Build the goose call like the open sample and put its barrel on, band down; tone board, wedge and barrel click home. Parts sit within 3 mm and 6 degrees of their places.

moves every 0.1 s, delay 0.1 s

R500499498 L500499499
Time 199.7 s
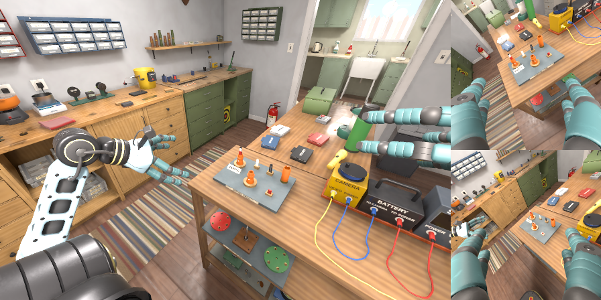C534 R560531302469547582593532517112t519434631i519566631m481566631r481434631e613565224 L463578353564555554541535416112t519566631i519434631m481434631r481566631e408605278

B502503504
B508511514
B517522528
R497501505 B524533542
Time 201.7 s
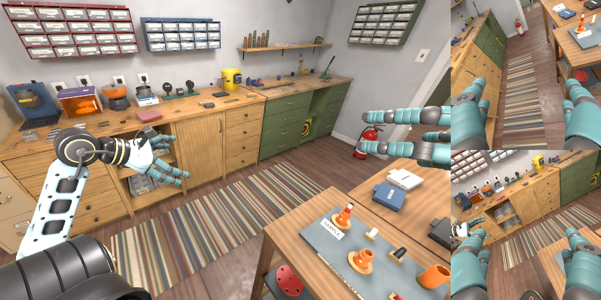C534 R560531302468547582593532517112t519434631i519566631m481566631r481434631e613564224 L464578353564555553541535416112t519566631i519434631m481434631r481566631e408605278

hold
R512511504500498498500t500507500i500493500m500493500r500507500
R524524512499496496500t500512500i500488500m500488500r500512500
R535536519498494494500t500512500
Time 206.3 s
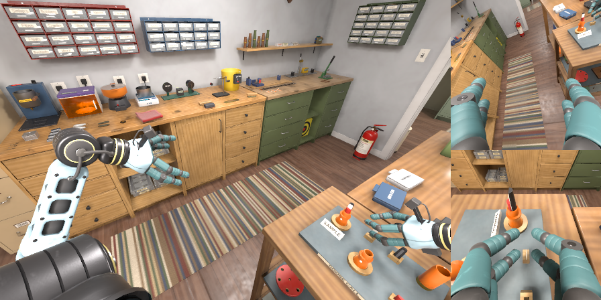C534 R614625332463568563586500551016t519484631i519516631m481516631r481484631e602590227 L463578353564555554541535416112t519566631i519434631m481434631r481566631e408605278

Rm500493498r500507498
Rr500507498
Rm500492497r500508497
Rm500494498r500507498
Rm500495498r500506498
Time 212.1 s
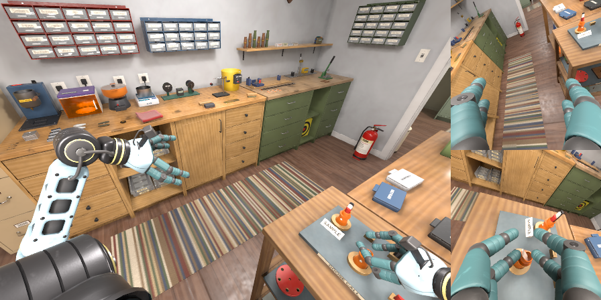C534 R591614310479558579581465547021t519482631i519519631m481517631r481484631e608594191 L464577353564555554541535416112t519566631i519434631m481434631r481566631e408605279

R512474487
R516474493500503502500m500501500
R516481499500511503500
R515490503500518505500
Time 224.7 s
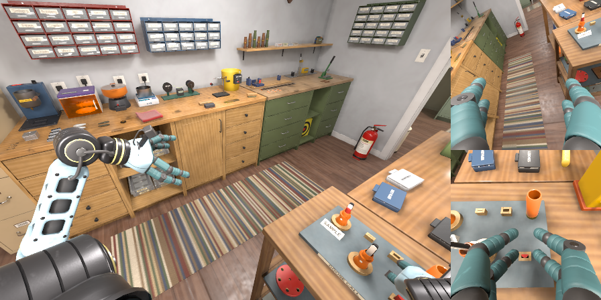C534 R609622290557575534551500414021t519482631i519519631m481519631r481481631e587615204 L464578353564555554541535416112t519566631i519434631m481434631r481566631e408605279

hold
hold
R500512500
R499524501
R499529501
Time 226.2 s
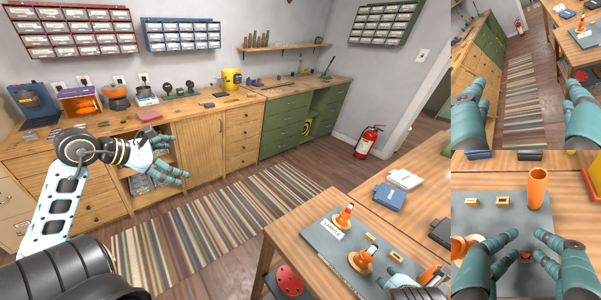C534 R609632291557575534551500414021t519482631i519519631m481518631r481482631e584617201 L464578353564555554541535416112t519566631i519434631m481434631r481566631e408605279

Rm500494500r500507499
Rm500490498r500511497
Rm500488497r500513496
Rm500486495r500514495
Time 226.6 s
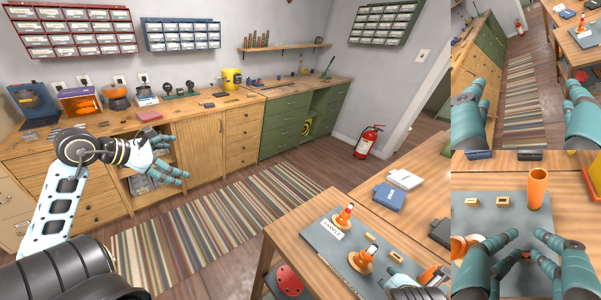C534 R609632291557575534551500414021t519482631i519519631m481513633r481486632e584617201 L464578353564555554541535416112t519566631i519434631m481434631r481566631e408605279

Rm500484494r500516494
hold
hold
R500489498e505497504
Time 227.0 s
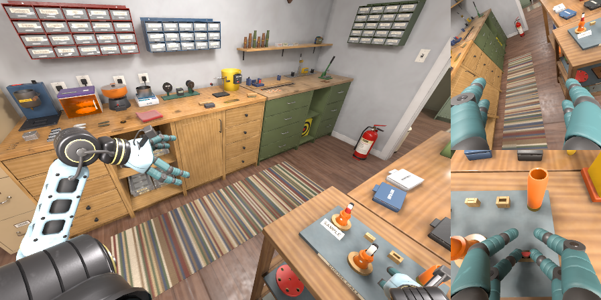C534 R609632291557575534551500414021t519482631i519519631m481513633r481487633e584617201 L464578354564555554541535416112t519566631i519434631m481434631r481566631e408605279

R499477498e507496508
R497461499e508494516
R494452502e507493525
R485454513501500497500e502493535
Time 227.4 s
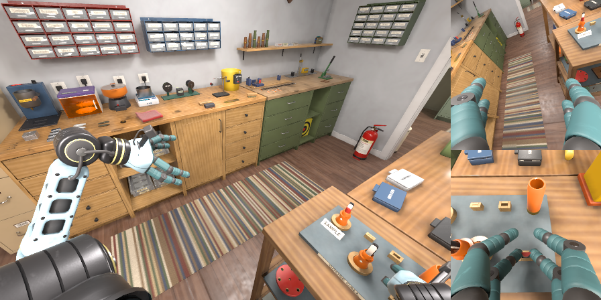C534 R609626291557575534551500414021t519482631i519519631m481513633r481487633e586615203 L464577353564555554541535416112t519566631i519434631m481434631r481566631e408605279

R476464527503500495500e496493542
R468479539504500492500e482498545
R466490544505500492500e468504542
R475498540505500493500e464506533
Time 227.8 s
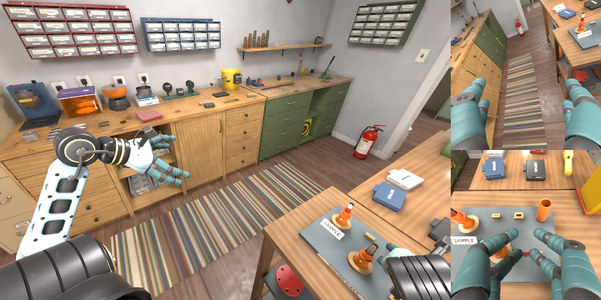C534 R602613298561571536551500414021t519482631i519519631m481513633r481487633e585614215 L464577353564555554541535416112t519566631i519434631m481434631r481566631e408605279

R486502532504500494500e473503523
R495503519
R500502509
hold
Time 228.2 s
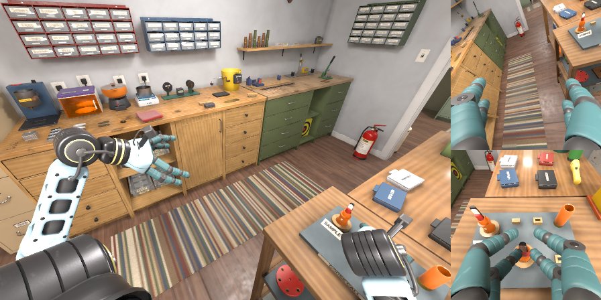C534 R596613310566565538550500414021t519482631i519519631m481513633r481487633e576615224 L464578353564555554541535416112t519566631i519434631m481434631r481566631e408605278

hold
hold
hold
R501500499
R502501500
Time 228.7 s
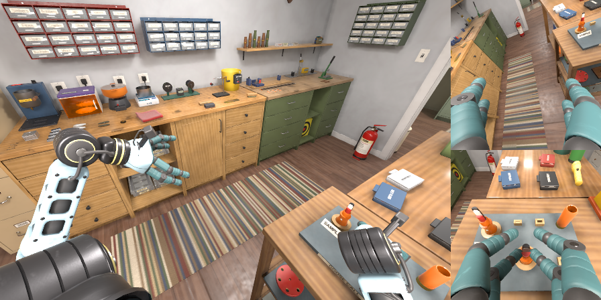C534 R596613311566565539551500414021t519482631i519519631m481513633r481487633e575615225 L464578353564555554541535416112t519566631i519434631m481434631r481566631e408605278

R503503501
R502505500
R501506500
R501506499
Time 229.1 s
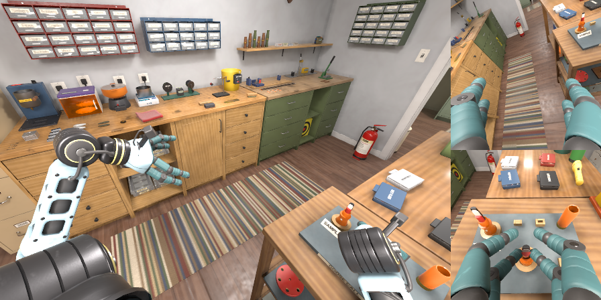C534 R597615312566565538551500414021t519482631i519519631m481513633r481487633e575615225 L464578353564555554541535416112t519566631i519434631m481434631r481566631e408605278

R500506499
R500506498
R500505498
hold
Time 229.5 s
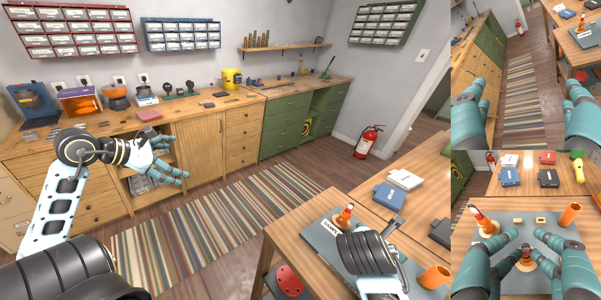C534 R597617312566565538551500414021t519482631i519519631m481513633r481487633e575615224 L464578353564555554541535416112t519566631i519434631m481434631r481566631e408605278

hold
R500501499
hold
hold
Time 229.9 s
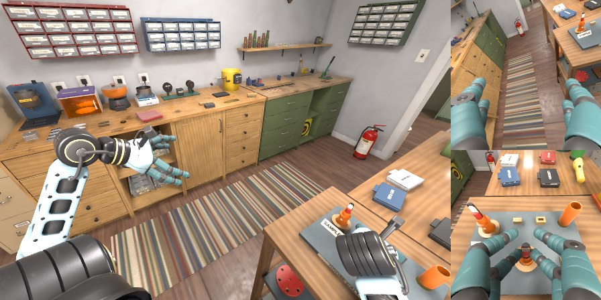C534 R597617312566565539551500414021t519482631i519519631m481513633r481487633e575616223 L464578353564555554541535416112t519566631i519434631m481434631r481566631e408605278

hold
Rm500498499r500502499
Rm500499500r500501500
Rt500498500i500502500m500501500r500499500
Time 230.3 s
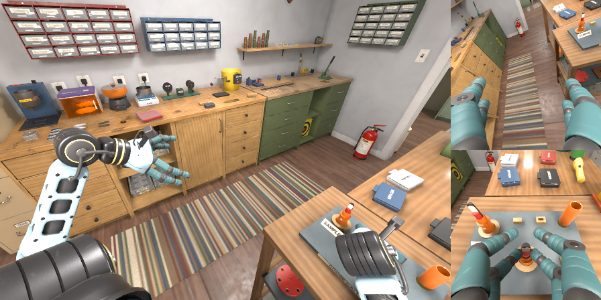C534 R597617312566565539551500414021t519482631i519519631m481513633r481487633e575616223 L464578353564555554541535416112t519566631i519434631m481434631r481566631e408605278

R500499499m500502500r500498500
R498492498500499500500t500501500i500499500
R495486498499497500500t500501500i500499500
R494486498497491498500m500505499r500495499
